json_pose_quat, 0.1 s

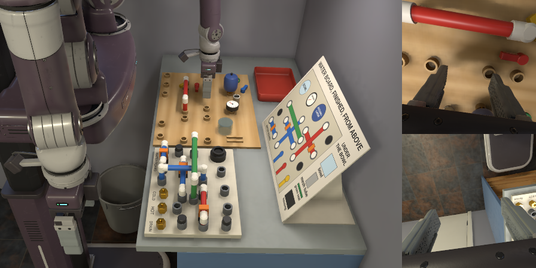R 96 -387 245, 0 1 -100, 0 100 1, 94. L 354 353 55, -1 0 -100, 4 100 0, 64. Base. Camera 284 -843 828, 4 77 -63, 100 -2 4
{"right": {"position": [0.096, -0.387, 0.245], "rotation": [0.002, 0.000, -1.000, -0.003], "gripper": 0.094}, "left": {"position": [0.354, 0.353, 0.055], "rotation": [0.006, -0.021, -1.000, -0.001], "gripper": 0.064}, "base": [0.000, 0.000, 0.000]}

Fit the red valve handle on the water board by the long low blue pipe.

{"right": {"position": [0.095, -0.382, 0.247], "rotation": [0.001, 0.000, -1.000, -0.001]}, "left": {"position": [0.352, 0.357, 0.054], "rotation": [0.006, -0.020, -1.000, 0.000]}, "base": [-0.015, 0.032, -0.006]}
